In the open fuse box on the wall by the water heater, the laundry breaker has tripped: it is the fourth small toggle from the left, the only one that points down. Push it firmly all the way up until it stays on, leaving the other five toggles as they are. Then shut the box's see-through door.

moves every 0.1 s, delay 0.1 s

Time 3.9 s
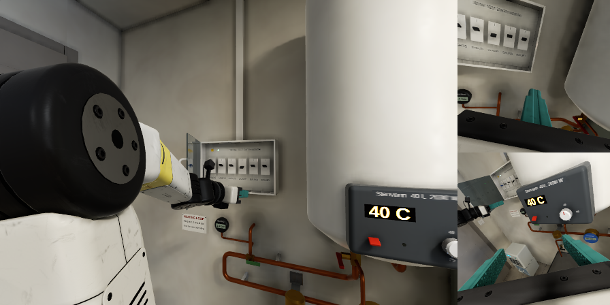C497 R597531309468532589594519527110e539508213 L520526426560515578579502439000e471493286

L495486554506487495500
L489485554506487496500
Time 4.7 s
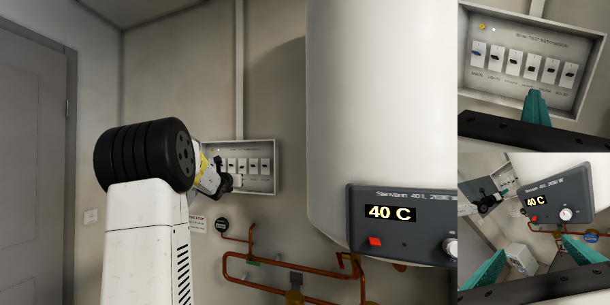C497 R597531308468532589594519527110e538508213 L513515468533498594594500467000e476495318

L496498501
hold
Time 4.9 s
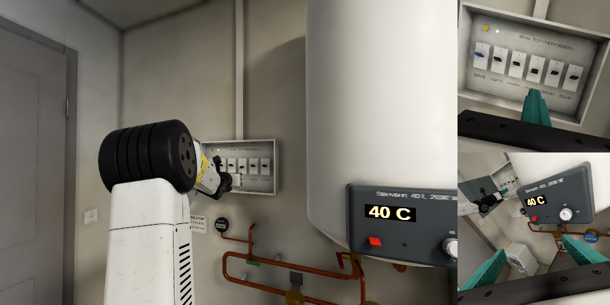C497 R597531308468532589594519527110e538508213 L512515469532498595595500468000e477495320

hold
hold
hold
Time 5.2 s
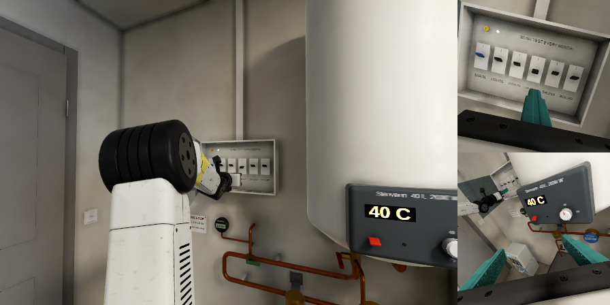C497 R597531308468532589594519527110e538508213 L512515469532497595595500468000e477495320

L498498498
hold
hold
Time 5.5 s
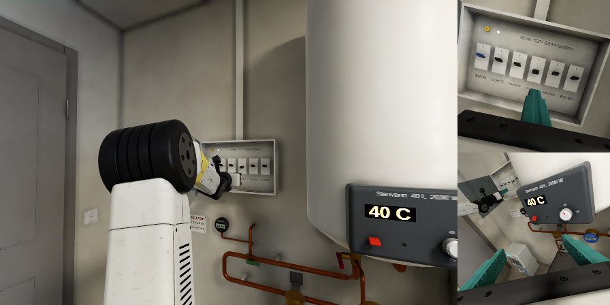C497 R597531308468532589594519527110e538508213 L512515469532497595595500468000e477495320

L500499500
L503499509
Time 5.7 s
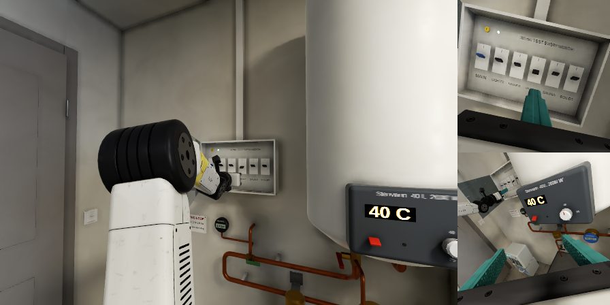C497 R597531308468532589594519527110e538508213 L512515469532497595595500468000e477495320

L507499520
L510500530
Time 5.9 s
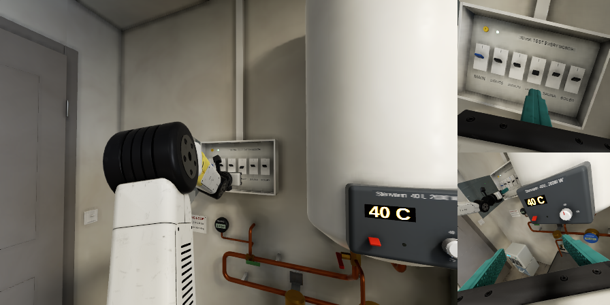C497 R597531309468532589594519527110e539508213 L513514472532497595595500468000e477496322

L511499535501499500500
L510499533
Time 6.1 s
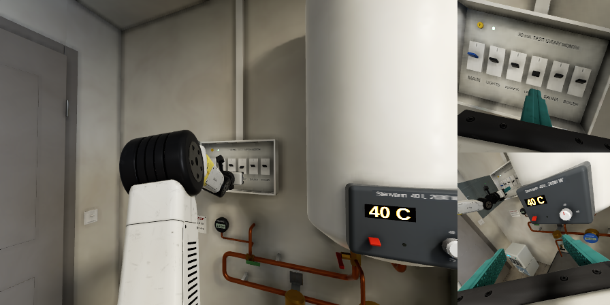C497 R597531309468532589594519527110e539508213 L515514480532497595595500468000e479498328

L509499529
L508499524
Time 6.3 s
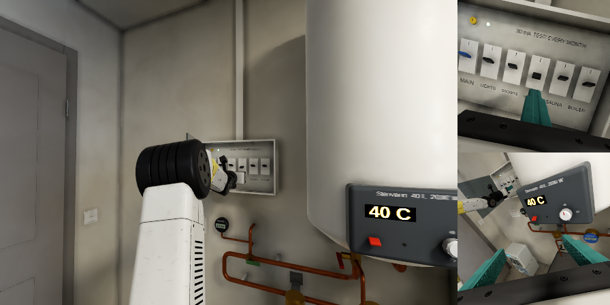C497 R597531308468532589594519527110e538508213 L518515487531497595595500469000e481501336

L507499519
L505496513
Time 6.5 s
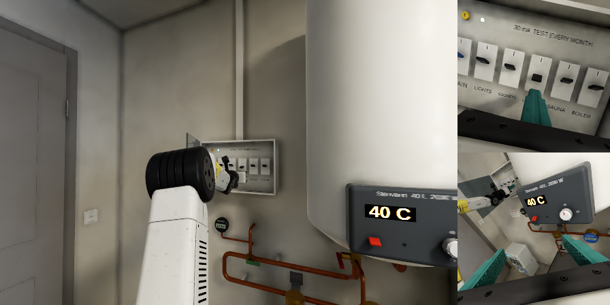C497 R597531308468532589594519527110e538508213 L520515493531497595595500469000e482503341

L503492507
L501490502
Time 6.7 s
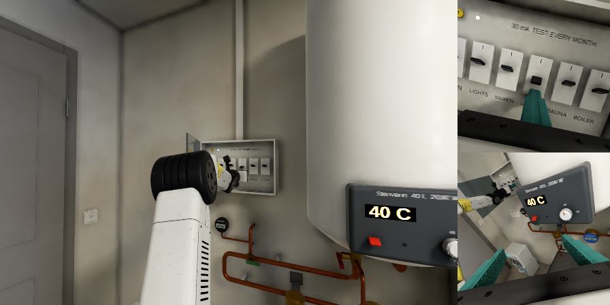C497 R597531308468532589594519527110e538508213 L521514496531497595595500469000e483505344

L500488500
L499488499
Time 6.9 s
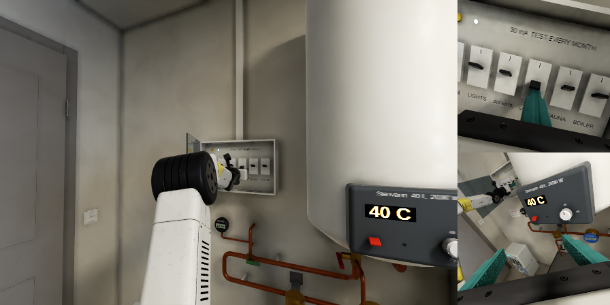C497 R597531308468532589594519527110e538508213 L521512496531497595595500469000e483506345

L499486499
L500491500
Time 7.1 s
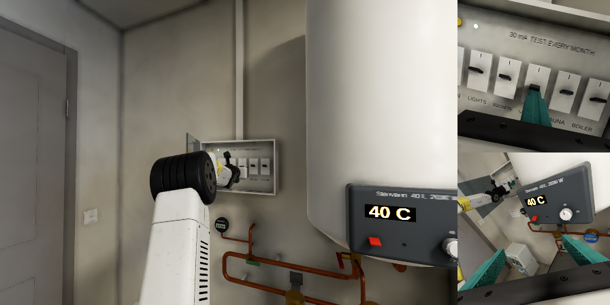C497 R597531308468532589594519527110e538508213 L521509496531497595595500469000e483505345

L500497499
L498502496
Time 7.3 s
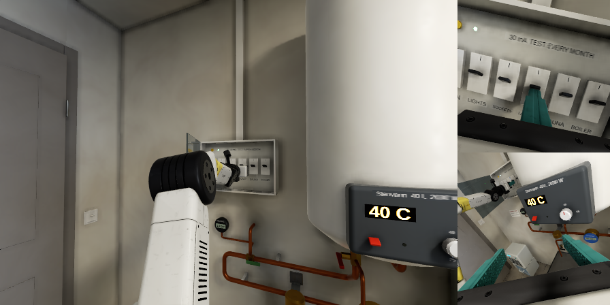C497 R597531308468532589594519527110e538508213 L521509496531497595595500469000e482505345

L496508491
L494507483
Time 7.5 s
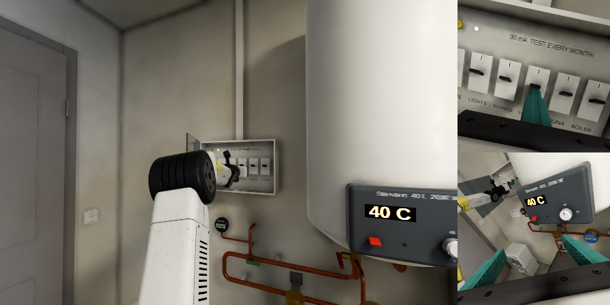C497 R597531308468532589594519527110e538508213 L520510495531497595595500469000e482505344

L492501479
L494498485
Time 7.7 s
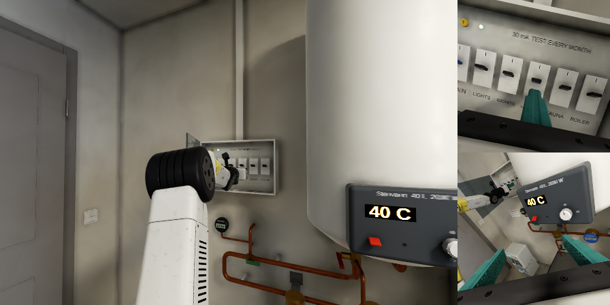C497 R597531308468532589594519527110e538508213 L519511491531496595595500469000e482503341

hold
hold
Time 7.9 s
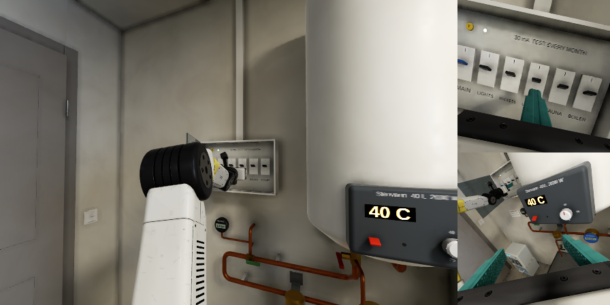C497 R597531308468532589594519527110e538508213 L518511489531496595595500469000e481502338

hold
L499501487499500501500
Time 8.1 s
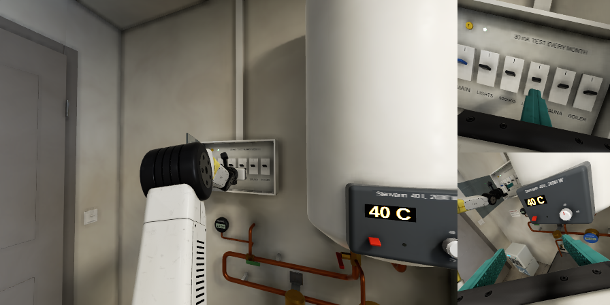C497 R597531308468532589594519527110e538508213 L518511489531497595595500469000e481502338

L499504473
L498504459499501500500
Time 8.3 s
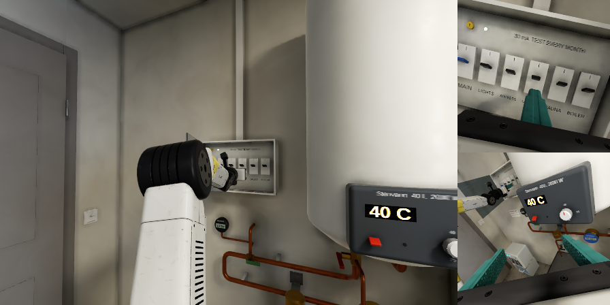C497 R597531308468532589594519527110e538508213 L518512485531498595595501469000e481501336

L497506451498502500500
L495507448497502501500
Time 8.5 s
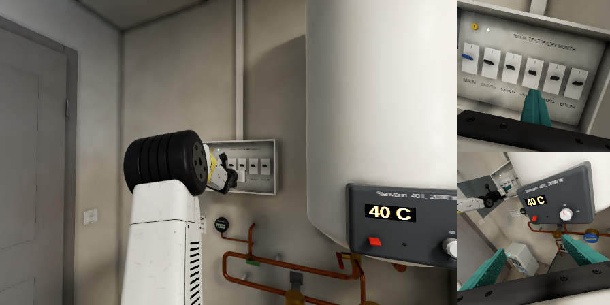C497 R597531308468532589594519527110e538508213 L517513476532498595595500468000e480498328

L495507447497503501500
L493508446497503501500
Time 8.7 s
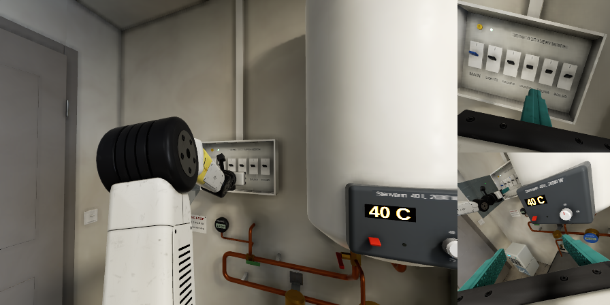C497 R597531308468532589594519527110e538508213 L516515464533500594594500467000e477495318

L490508447497503502500
L487507448496504502500
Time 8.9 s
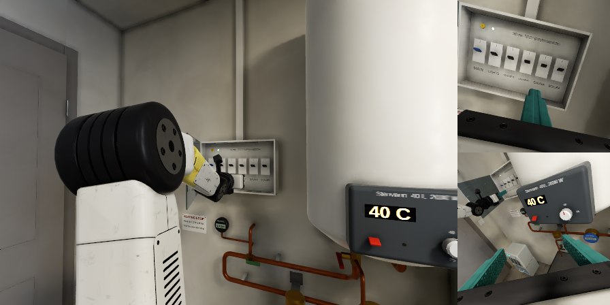C497 R597531309468532589594519527110e539508213 L514517452535502594594500465000e475493308

L485508448496504501500e491501451
L482508449495504502500e489504452
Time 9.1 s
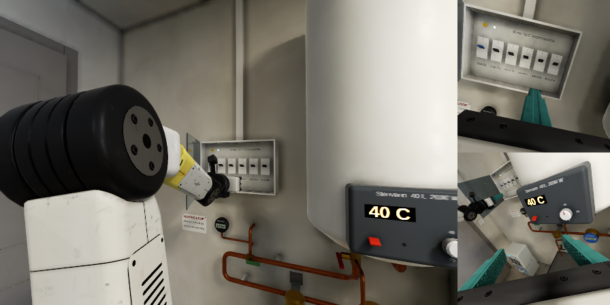C497 R597531309468532589594519527110e539508213 L511518441538505593593500462000e472493297

L480508451495505502500
L476508452494506502500
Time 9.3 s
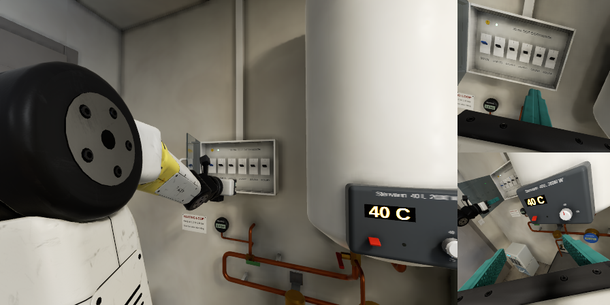C497 R597531309468532589594519527110e539508213 L507520430540509591591500460000e470493286

L472508454494506503500
L467508458494507504500e494511464
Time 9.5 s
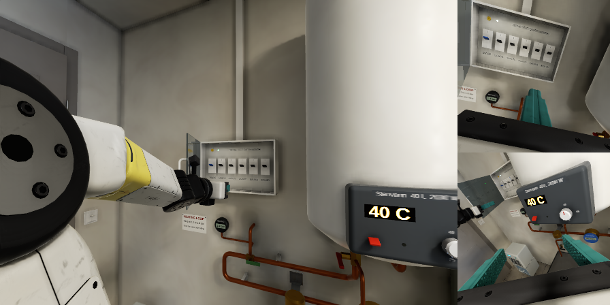C497 R597531309468532589594519527110e539508213 L501522420544513589590500456000e465496275

L463508462493508504500
L459509467491508505500
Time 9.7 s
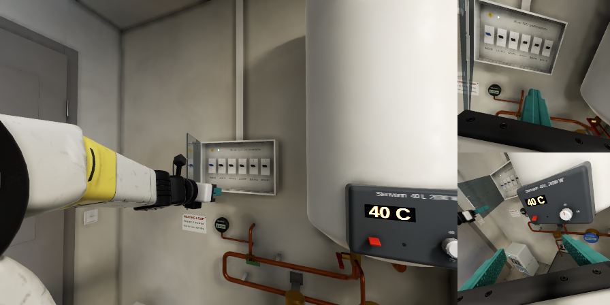C497 R597531309468532589594519527110e539508213 L494523411548518586587501451000e463499267

L455509473490509506500
L451509484490510506500
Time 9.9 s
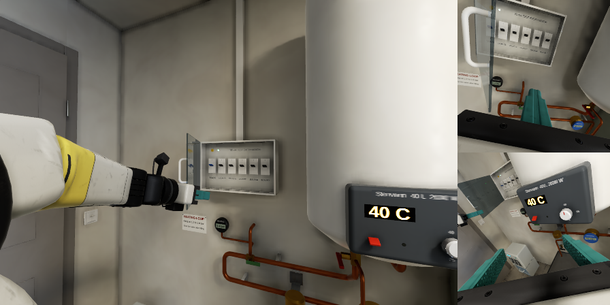C497 R597531309468532589594519527110e539508214 L484525404553525581584501445000e465499263

L449509496490510507500
L451509511491510507500
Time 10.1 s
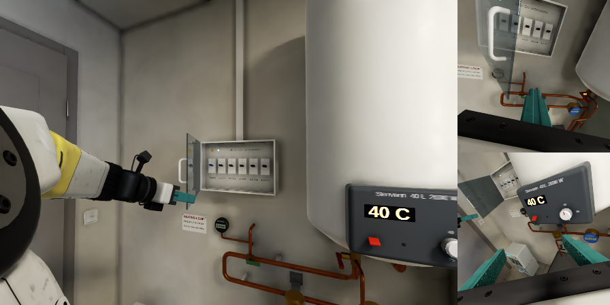C497 R597531309468532589594519527110e539508214 L473527402557533575579500439000e466498267

L457507525492510507500
L469506537493508506500
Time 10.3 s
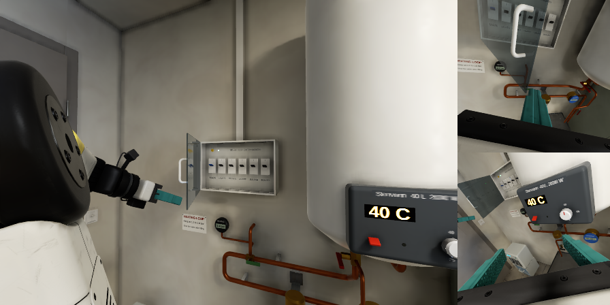C497 R597531309468532589594519527110e539508214 L463529405561540568575500433000e466495279

L480505543495506505500
L490504539497504504500
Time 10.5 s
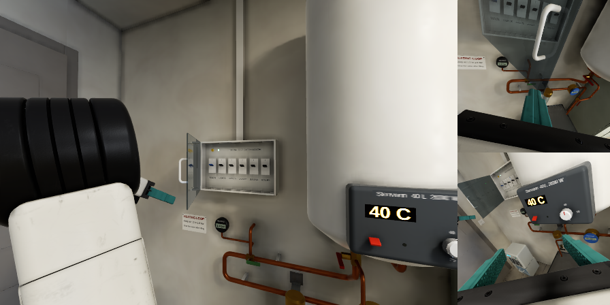C497 R597531309468532589594519527110e539508213 L457530414563546562571500429000e467494296

L496502530498503503500
L499500515
